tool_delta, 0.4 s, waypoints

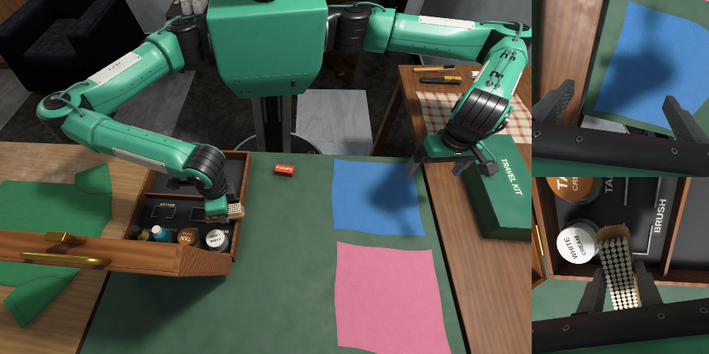R -157 678 345, 0 100 -1, -14 1 99, 35. L 385 615 409, 0 100 1, -100 0 -3, 110. Base. Camera 767, -5 83 56, 100 6 0

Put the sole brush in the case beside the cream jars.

R553537534500500527494 L500500500500500500500 B500500500
